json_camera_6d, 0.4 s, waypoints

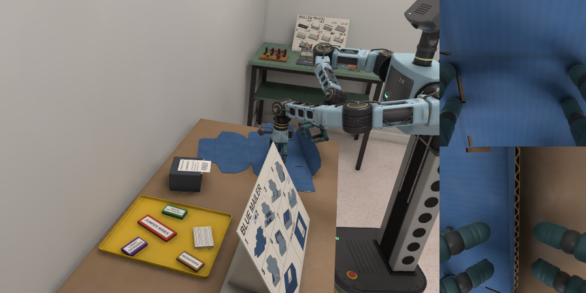R 382 -27 1607, -41 79 45, 91 36 20, 32, tips 19 -24 110, 19 24 110, -19 23 110, -19 -24 110. L 238 42 1536, -4 87 49, 0 -49 87, 100, tips 19 58 131, 19 -59 131, -19 -59 131, -19 58 131. Base. Camera 795, 4 -87 -49
{"right": {"position": [0.382, -0.027, 1.607], "rotation": [0.000, -0.489, 0.872, 0.911, 0.360, 0.202], "gripper": 0.032, "thumb": [0.019, -0.024, 0.110], "index": [0.019, 0.024, 0.110], "middle": [-0.019, 0.023, 0.110], "ring": [-0.019, -0.024, 0.110]}, "left": {"position": [0.238, 0.042, 1.536], "rotation": [-0.999, -0.030, -0.021, -0.003, -0.491, 0.871], "gripper": 0.100, "thumb": [0.019, 0.058, 0.131], "index": [0.019, -0.059, 0.131], "middle": [-0.019, -0.059, 0.131], "ring": [-0.019, 0.058, 0.131]}, "base": [0.000, 0.000, 0.000]}

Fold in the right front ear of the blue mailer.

{"right": {"position": [0.395, -0.060, 1.590], "rotation": [-0.007, -0.495, 0.869, 0.913, 0.351, 0.208], "gripper": 0.033, "thumb": [0.019, -0.025, 0.110], "index": [0.019, 0.025, 0.110], "middle": [-0.019, 0.025, 0.110], "ring": [-0.019, -0.025, 0.110]}, "left": {"position": [0.237, 0.051, 1.540], "rotation": [-0.999, -0.029, -0.020, -0.003, -0.492, 0.871], "gripper": 0.099, "thumb": [0.019, 0.058, 0.131], "index": [0.019, -0.058, 0.131], "middle": [-0.019, -0.058, 0.132], "ring": [-0.019, 0.058, 0.131]}, "base": [0.000, 0.000, 0.000]}
